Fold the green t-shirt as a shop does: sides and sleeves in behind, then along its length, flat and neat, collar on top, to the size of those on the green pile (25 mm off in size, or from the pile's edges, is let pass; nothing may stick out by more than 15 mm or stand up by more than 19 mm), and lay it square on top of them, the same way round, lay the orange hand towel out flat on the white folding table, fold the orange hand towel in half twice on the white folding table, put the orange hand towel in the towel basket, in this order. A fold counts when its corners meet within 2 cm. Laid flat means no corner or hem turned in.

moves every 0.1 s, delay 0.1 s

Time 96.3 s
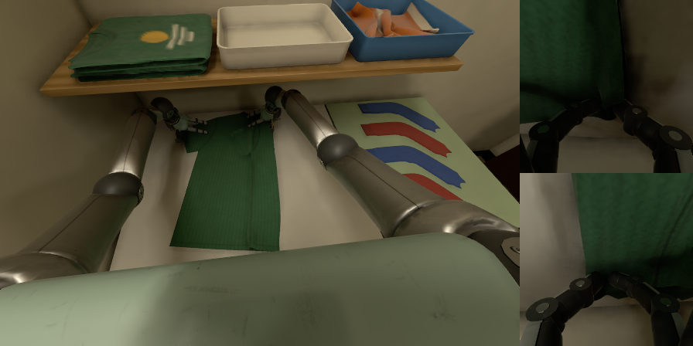C559 R511660424495590543401500489003t500489645i523602630m500510646r477603629e549591319 L409660409495590544401500489010t500515645i523399630m500487646r477397629e414600296 E494559

Ri500502497 L503504498t500495500m500505500
Rm500501501 Lt500495500m500505500
Ri500503496 L502505498t500495500m500505500
Rt500497501i500504495 Lt500495500m500505500
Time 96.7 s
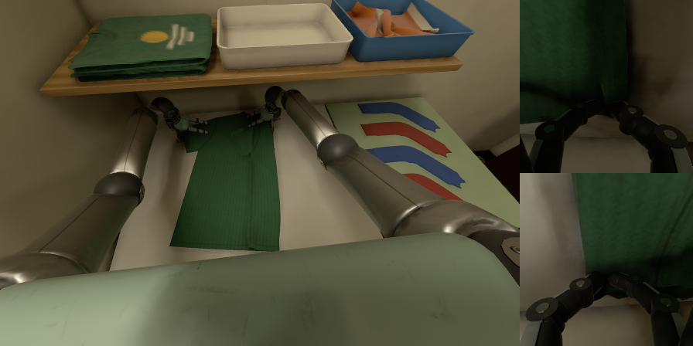C559 R511660424495590543401500489004t500488645i523602630m500510646r477603629e549591319 L410660409495590544401500489001t500511645i523399630m500492647r477397629e414600296 E494559

Ri500505494 L502504498t500494500m500506500
Ri500505494 Lt500497499m500503499
Ri500505494 Lt500484492i500501500m500522488r500503502
Rt500498500i500505494 Lt500472484i500503503m500539473r500506505
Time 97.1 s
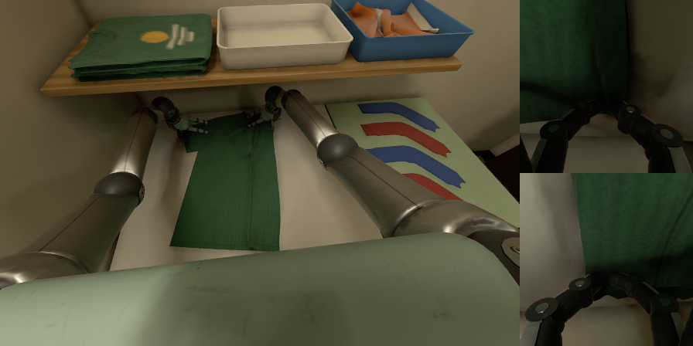C559 R511660424495590543401500489004t500488645i523602629m500510647r477603629e549591319 L410660409495590544401500489000t500511646i523399630m500493648r477398629e415600296 E494559

Rm500502500 L501505498t500464476i500506505m500548459r500506505
Ri500502498 Li500506505m500547460r500506505
Rt500499501 Li500507505r500506505
Ri500501499 L500499499500500500500i500506504r500507505
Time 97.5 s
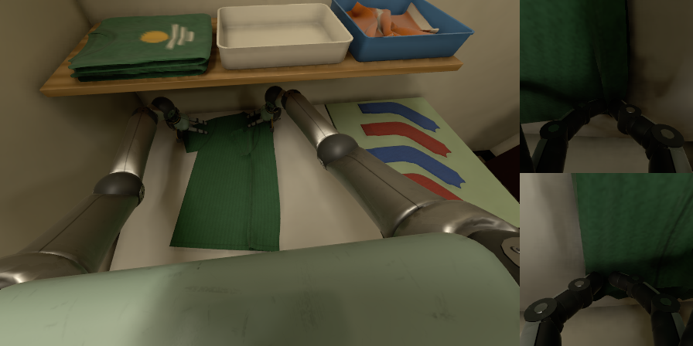C559 R511661424495590543401500489005t500488645i523603629m500510646r477603629e549591319 L410660409495590544401500489000t500511646i523406636m500494647r477405636e414600296 E494559

Rt500501500i500499500m500498499 L499498497r500507504
R501502498t500504498i500498502m500492497r500496503 L498497496i500506504r500507504
Rt500507497i500495505m500488495r500494505 L498494496t500469481i500507504m500542468r500507504
Ri500493506m500490496r500494505 L498493498t500473485i500507504m500537475r500507504
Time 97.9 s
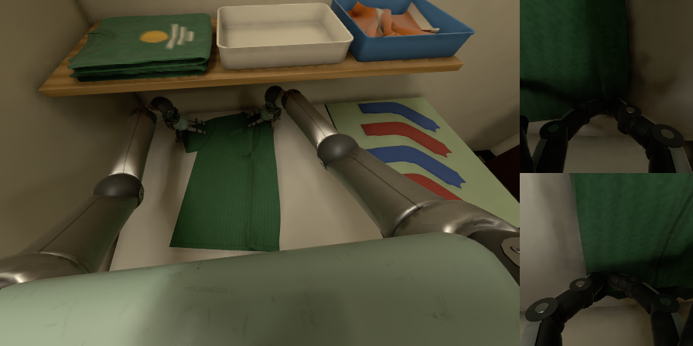C559 R511661424495590543401500489000t500490644i523600632m500505644r477600631e549591319 L409659408495590544401500489000t500511646i523412640m500494647r477413641e414601295 E494559

Rt500504499i500492506m500495498r500494505 Lt500479489i500506503m500529483r500507504
Rt500502499m500497499r500494505 Lt500481491i500505503m500527486r500507504
Rt500501500i500495504m500499500r500493505 Li500505502m500527485r500505502
Ri500495503m500500501r500493504
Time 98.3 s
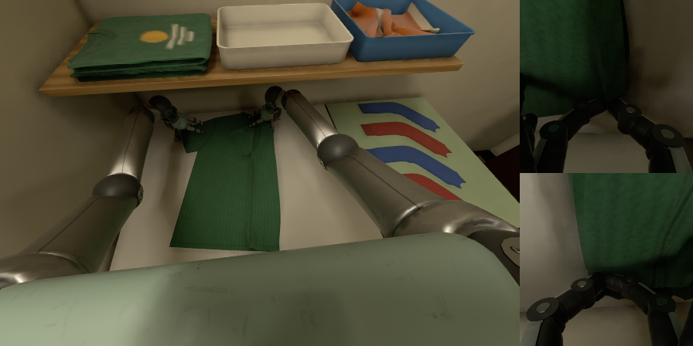C559 R511661424495590543401499489000t500491643i523595636m500504644r477594636e549591319 L409658408495590544401500489000t500511646i523418644m500494648r477420645e414601295 E494559

Rt500500501i500497502r500496503 Li500501500
Ri500500499m500500501r500499501 Li500502501
Ri500499501r500503498 L499498497
Ri500499500r500504497 L497498496
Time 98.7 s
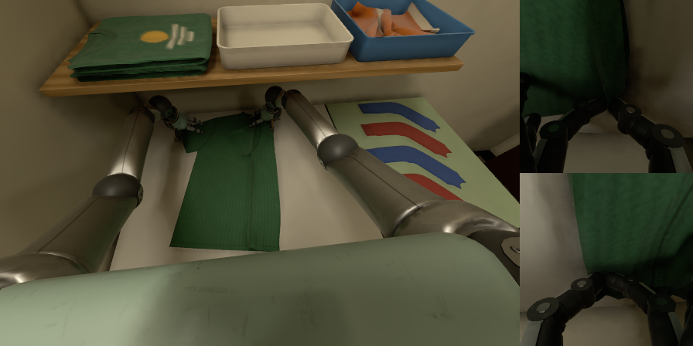C559 R511661424495590543401499489000t500490644i523595635m500506646r477590639e549591319 L409658407495590544401500489000t500511646i523422645m500494648r477423645e414601294 E494559

Ri500501500r500505496 L495498495i500501500
Ri500502499r500505496 L495497494
Ri500502498m500501500r500505497 L494497494499500500500
Ri500503497r500504497 L494497494
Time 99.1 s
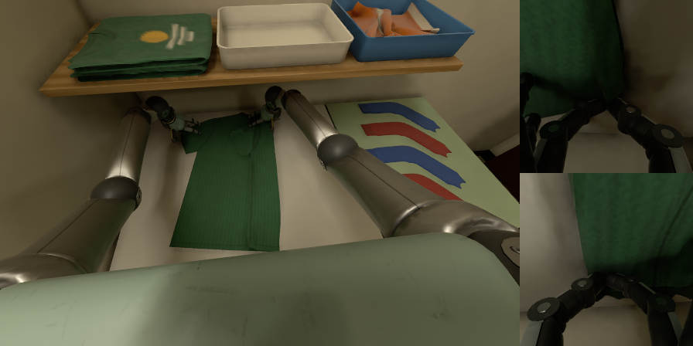C559 R511661424495590543401500489000t500491644i523597634m500506646r477596635e549591319 L406657405495590543401500489000t500511646i523423645m500494648r477423645e412602293 E494559

Rr500503498 L493497494
Ri500502499r500502498 L493497493
L493497493
L494497494
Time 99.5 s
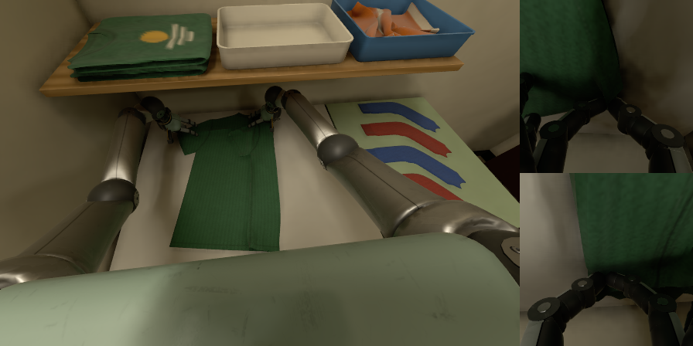C559 R511661424495590543401500489000t500491644i523600631m500506646r477597634e549591319 L403656403495590543401500489000t500511646i523423645m500494648r477423645e411603291 E494559

Ri500499500r500504496 L495498495
Ri500501499 L496498495
Ri500500499 L497498496
hold
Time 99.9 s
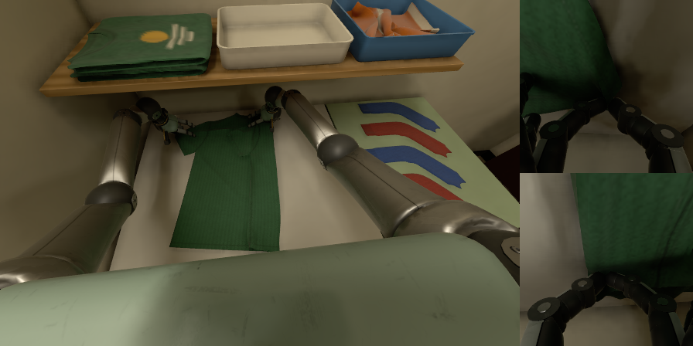C559 R511661424495590543401500489000t500491644i523601630m500507646r477596635e549591319 L401656401495590543401500489000t500511646i523423645m500494648r477423645e410604290 E494559

Ri500499501r500505496
Rt500499500
hold
hold
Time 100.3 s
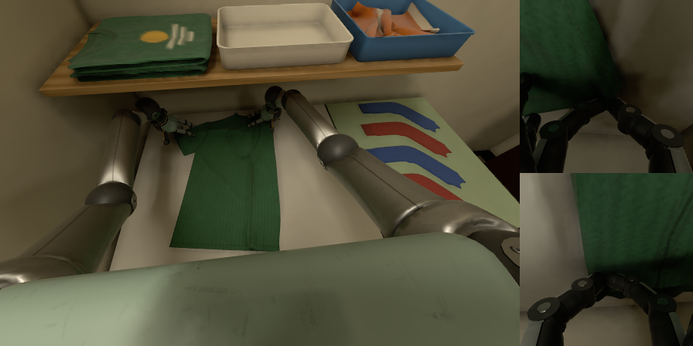C559 R511661424495590543401500489000t500491644i523602630m500506646r477600632e549591319 L401656401495590543401500489000t500511646i523423645m500494648r477423645e409604290 E494559

hold
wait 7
R502493497 L501499499
R502486496500501499500t500497501m500503501 L502499500
R502482496t500491501i500501500m500510501r500501499 L502498500501500500500
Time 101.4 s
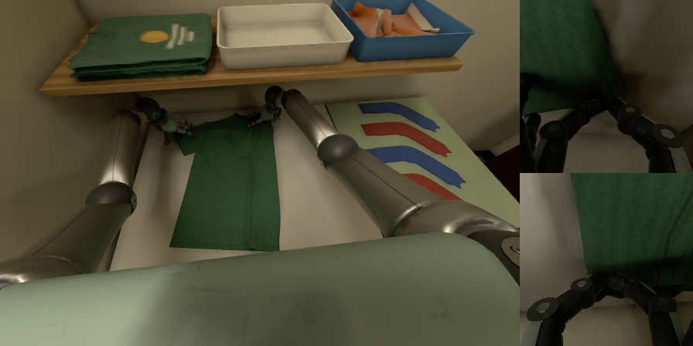C559 R511659423495590543401500489000t500490644i523601631m500507646r477601631e550592318 L401656401495590543401500489000t500511646i523423645m500494648r477423645e410603290 E494559

R501481494501500500500t500486501i500502498m500516501
R500482490t500486500m500515500 L501498499
R500485487501500500500m500510500r500502498 L502498500501500500500
R500486484501500500500 L502498501
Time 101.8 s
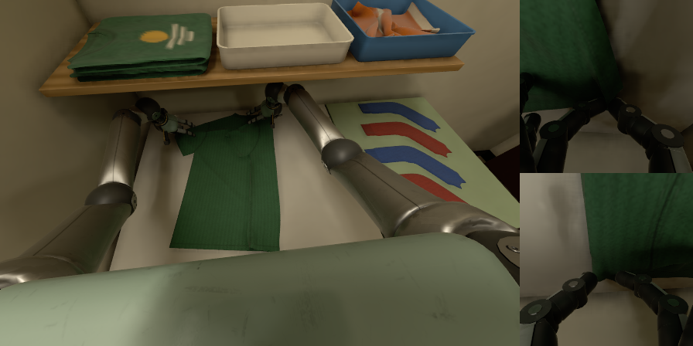C559 R511652420496590544401501489025t500478645i523600631m500521647r477601631e554596316 L401656402495590544401500489000t500511646i523423645m500494648r477423645e410604290 E494559

R499487480501500501500i500503498
R498489477t500499500r500503497 L502498500
R499492477501500500500i500504497 L502499500501500500500
R499494477i500502498
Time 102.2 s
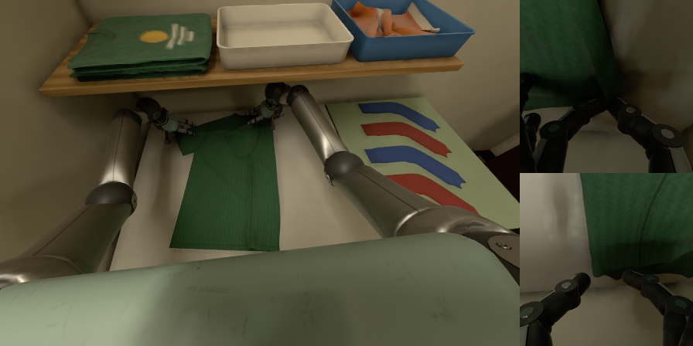C559 R510647413495589546401500489032t500474645i523601631m500524647r477601631e556603312 L402656402495590544401500489000t500511646i523423645m500494648r477423645e410604290 E494559

R499496478501500500500 L501499500
R499498486
R500499494i500502498
hold
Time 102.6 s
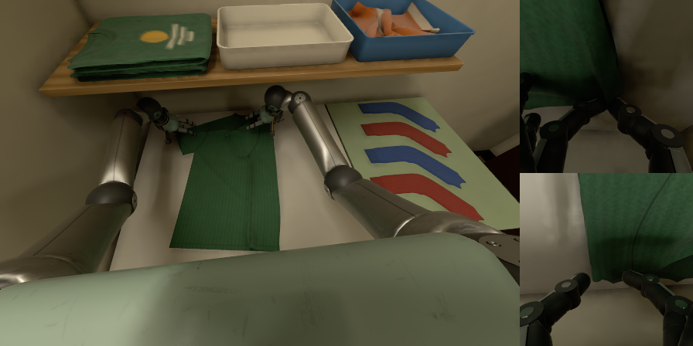C559 R510646405495588547401500489032t500474645i523601631m500524647r477601631e557609306 L402656403495589545401500489000t500511646i523423645m500494648r477423645e410603290 E494559

hold
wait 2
L502498499 B500501500
L504498499 B500503500
L506499500 B499505500
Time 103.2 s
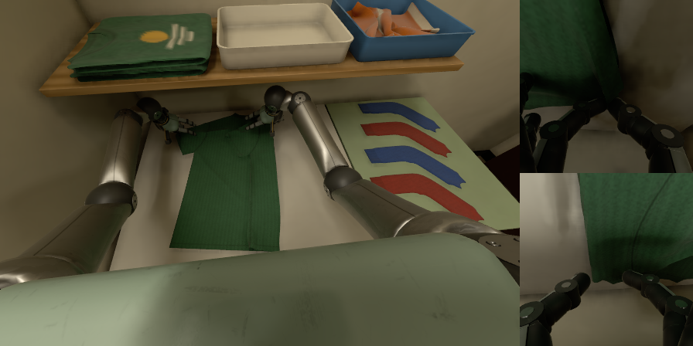C559 R510646405495588547401500489032t500474645i523601631m500524647r477601631e556609306 L402656403495589545401500489000t500511646i523423645m500494648r477423645e410604290 E494559

L507500500 B499507500
L509499500 B499509500
L511498501 B499511500
L512499502 B499512500
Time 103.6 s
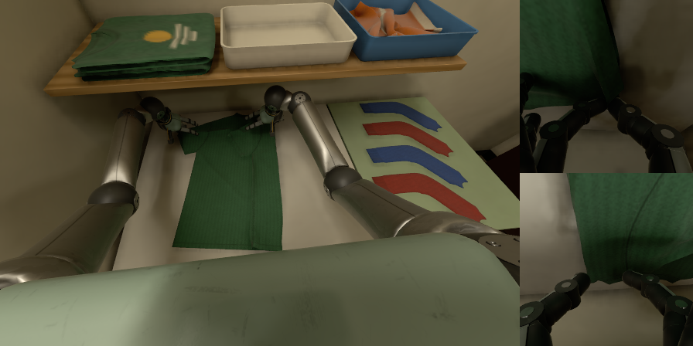C559 R510646405495588547401500489032t500474645i523601631m500524647r477601631e556609306 L406656404495589545401500489000t500511646i523423645m500494648r477423645e411604291 E494559

L513499502 B499514500
L514499502 B498515500
L515498502 B498515500
L515498502 B498515500
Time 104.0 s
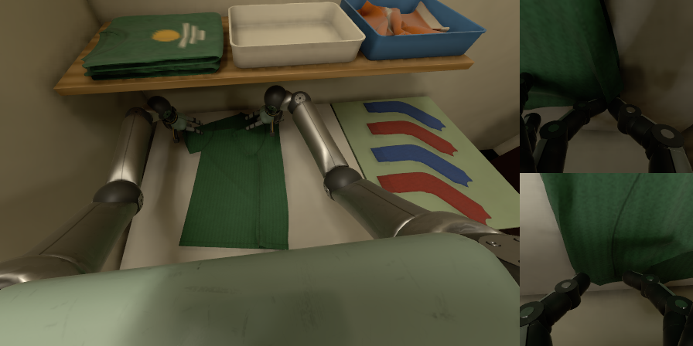C559 R510646405495588547401500489032t500474645i523601631m500524647r477601631e556609306 L411656405495589545401500489000t500511646i523423645m500494648r477423645e413604291 E494559

R501499499 L516498502 B499516500
L515499502 B499516500
L514499502 B499515500
L514499502 B498514500
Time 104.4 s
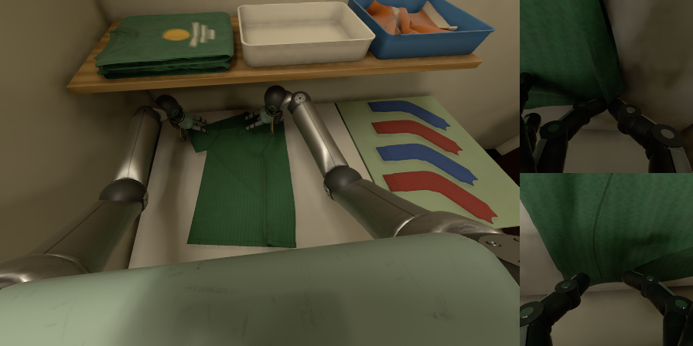C559 R510646405495588547401500489032t500474645i523601631m500524647r477601631e556609306 L418656406495589545401500489000t500511646i523423645m500494648r477423645e416604293 E494559

L514498501 B498513500
L511498501 B499511500
L510499501 B499509500
L508499501 B499508500
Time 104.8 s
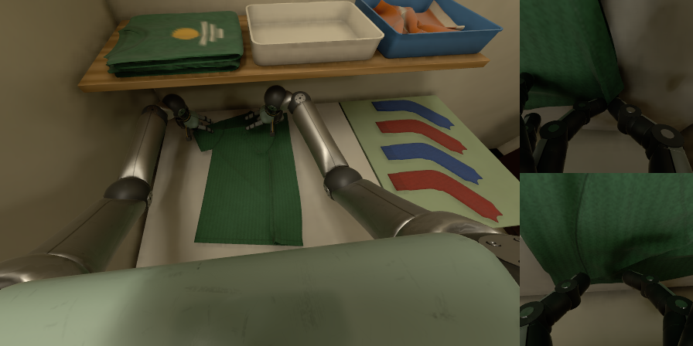C559 R510645405495588547401500489032t500474645i523601631m500524647r477601631e556609306 L423655408495589545401500489000t500511646i523423645m500494648r477423645e419604294 E494559

L507499500 B499506500
L504498499 B500504500
L502499499
hold
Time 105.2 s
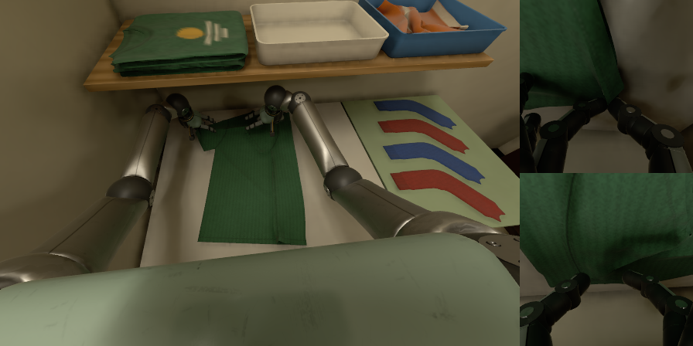C559 R510645405495588547401500489032t500474645i523601631m500524647r477601631e557609306 L425656408495589545401500489000t500511646i523423645m500494648r477423645e420604294 E494559

hold
hold
hold
hold
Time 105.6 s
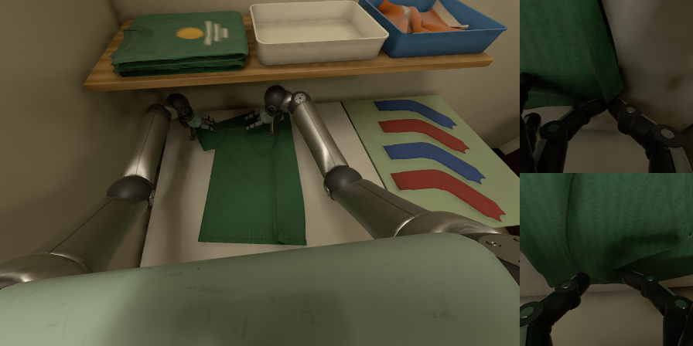C559 R510646405495588547401500489032t500474645i523601631m500524647r477601631e556609306 L425656408495589545401500489000t500511646i523423645m500494648r477423645e420603294 E494559

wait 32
R500499498
R496500495501499499500
R488501489502497497500
R479502482503495494500e497507493
R470503473504494493500e495511488
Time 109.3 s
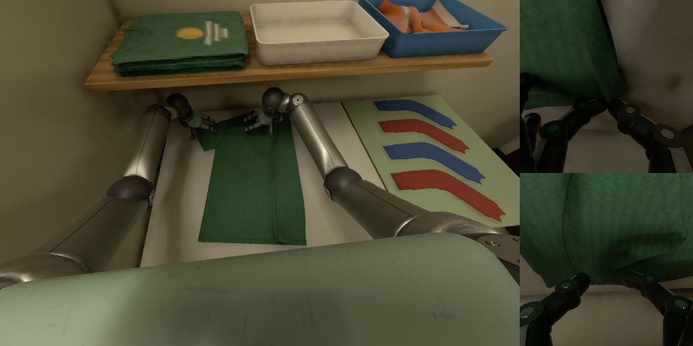C559 R506646402496587549401504486032t500474645i523601631m500524647r477601631e556611304 L425656408495589545401500489000t500511646i523423645m500493648r477423645e419603294 E494559

R461505461504492493500e495514484
R454505450504489494500e495516482
R448506437503487494500e494517479
R445506424502486496500e494517476
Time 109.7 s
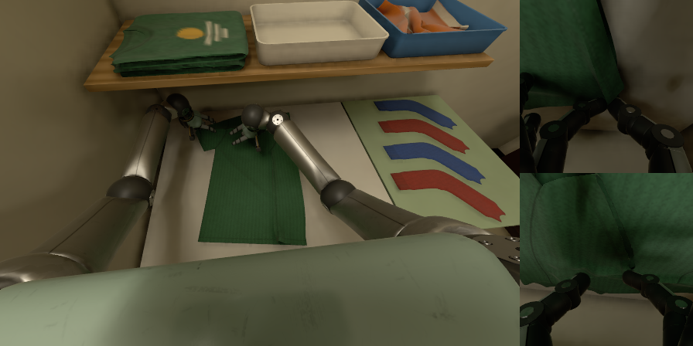C559 R488648384498585553405514473032t500474645i523601631m500524647r477601631e554618295 L425656408495589545401500489000t500511646i523423645m500493648r477423645e420603294 E494559

R444505411500485498500e495517473
R449503402498485500500e495518471
R454501394496484501500e494517470
R463498394494484502500e494515471
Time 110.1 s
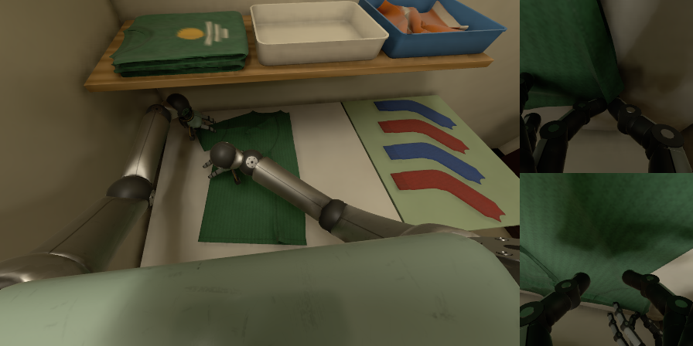C559 R467651350490585552412517455032t500474645i523601631m500524647r477601631e553624286 L425656408495589545401500489000t500511646i523423645m500493648r477423645e420603295 E494559

R472495398492485503500e495513471
R481492407492487504500e496511472
R488490419492489504500e496509475
R494491438493491503500e497507480
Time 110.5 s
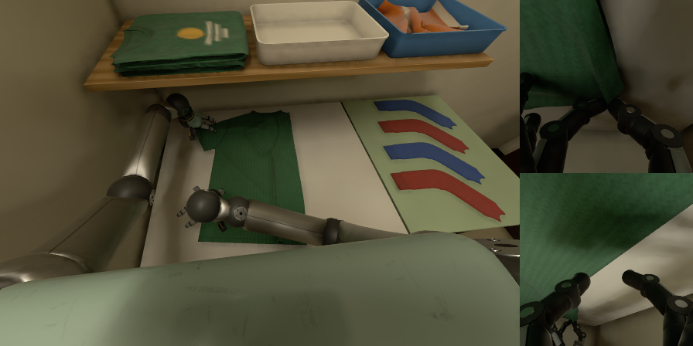C559 R453648302474589538425507434032t500474645i523601631m500524647r477601631e552630273 L425656409495589545401500489000t500511646i523423645m500493648r477423645e420603295 E494559

R497493457494494502500e497505485
R499496477496497501500
R500498491
R501500498500499500500
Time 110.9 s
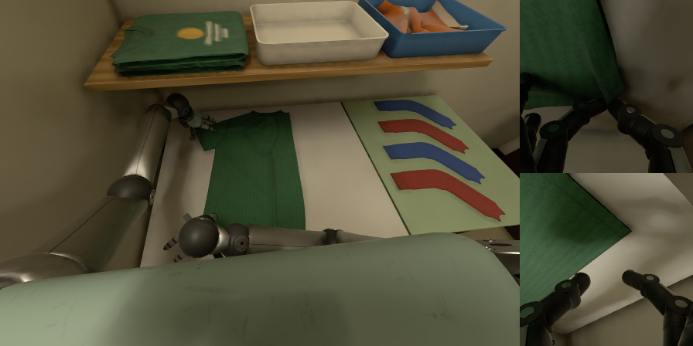C559 R452646286469591529431500428032t500474645i523601631m500524647r477601631e551632270 L425656409495589545401500489000t500511646i523423645m500493648r477423645e420603295 E494559

hold
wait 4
R501500500
hold
hold
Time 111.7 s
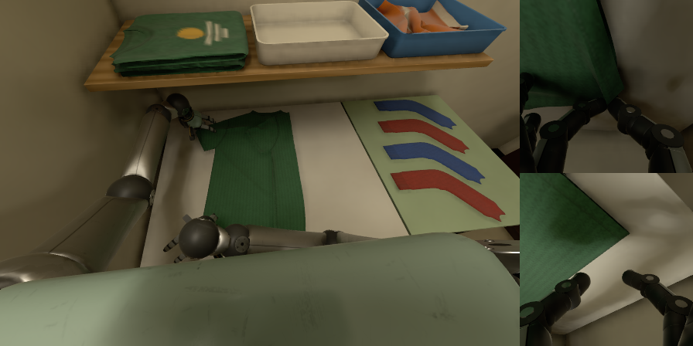C559 R452646286469591529431500427032t500474645i523601631m500524647r477601631e551632269 L425656409495589545401500489000t500511646i523423645m500493648r477423645e420603295 E494559

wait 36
R501505499t500499500m500502500
R502511499
R503515498m500501500
R503515498t500499500
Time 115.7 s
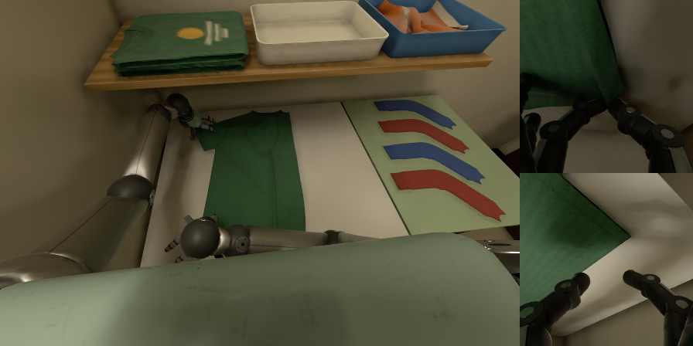C559 R452649286469591529431500428034t500474645i523601631m500525647r477601631e553632269 L425656409495589545401500489000t500511646i523423645m500493648r477423645e420603295 E494559

R502516498500500500500
R502516498
R502515498
R502512498
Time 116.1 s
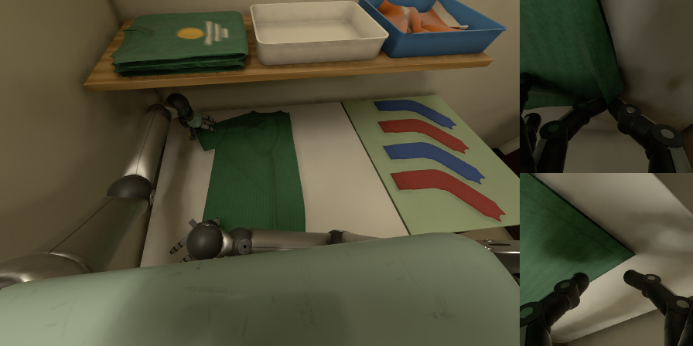C559 R453657285470591529431500428035t500473645i523601631m500525647r477601631e556632269 L425656409495589545401500489000t500511646i523423645m500493648r477423645e420603295 E494559

R502507498
hold
hold
hold
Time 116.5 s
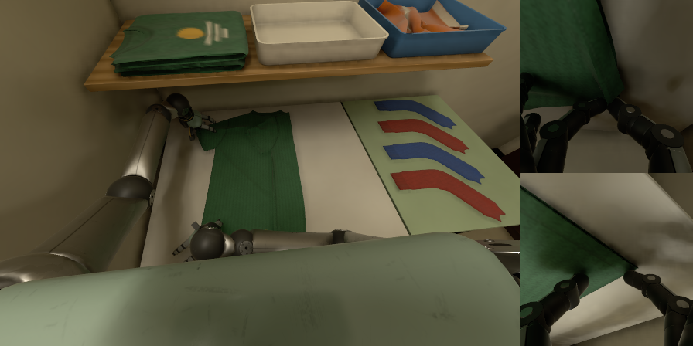C559 R453659285470591529431500428035t500473645i523601631m500525647r477601631e557632269 L425656409495589545401500489000t500511646i523423645m500493648r477423645e420603295 E494559

R501500500
R500501500
R500502500
R500502500
R500502500
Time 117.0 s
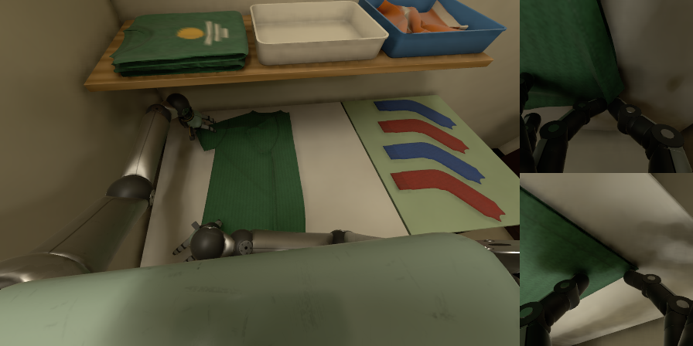C559 R453660285470591529431500428035t500473645i523601631m500525647r477601631e557632269 L425656409495589545401500489000t500511646i523423645m500493648r477423645e420603295 E494559

R500502500
R499502500
R500502500
R500503500
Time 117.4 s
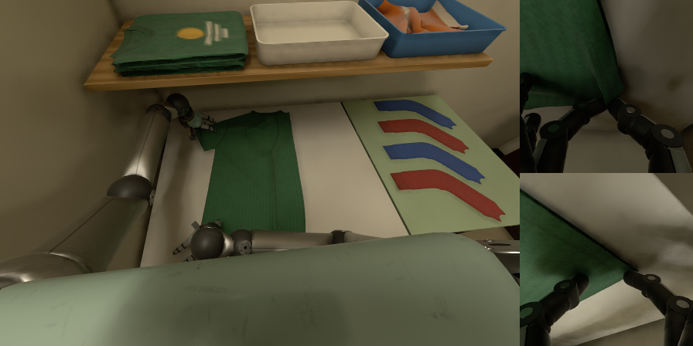C559 R453661285469591529431500428034t500473645i523601631m500525646r477601631e557632269 L425656409495589545401500489000t500511646i523423645m500493648r477423645e420603295 E494559

hold
hold
Rm500501501
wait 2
R501502500t500502500i500502498m500499500r500502498
R502502501t500504500m500495500
R502503502
R503503502t500504500
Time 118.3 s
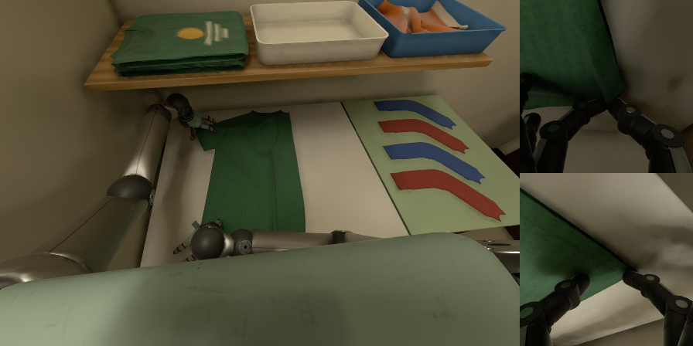C559 R453661286469591529431500428030t500475645i523600631m500523646r477600631e557632269 L425656409495589545401500489000t500511646i523423645m500493648r477423645e420603295 E494559

R503502502t500504500m500496500
R503503502t500504500m500496500
R503503501t500504501
R503502501m500496501
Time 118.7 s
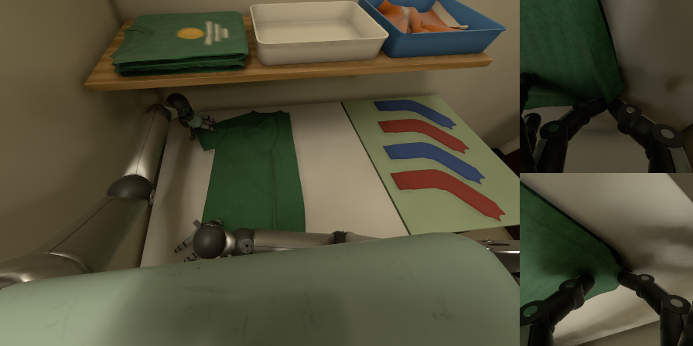C559 R453661287469591529431500428021t500479644i523600631m500518646r477600632e558632269 L425656409495589545401500489000t500511646i523423645m500493648r477423645e420603295 E494559

R503503502t500503501
R503503502t500504500m500496500
R503503502t500504500m500495500
R503503502t500504500m500495500
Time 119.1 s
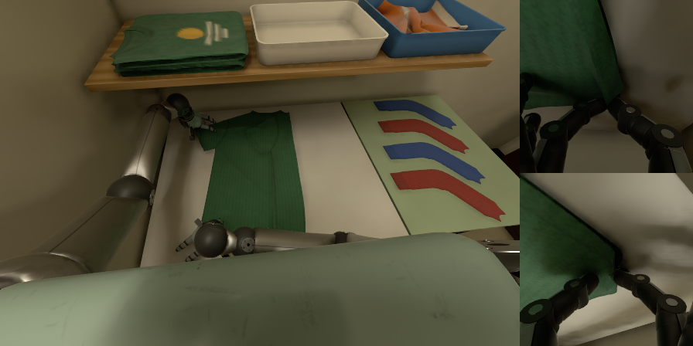C559 R454661288469591529431500428012t500484644i523600631m500514646r477600632e559632268 L425656409495589545401500489000t500511646i523423645m500493648r477423645e420603295 E494559

Rt500504500
Rt500503501m500496501
Rt500503501m500496501
Rt500504500m500496500
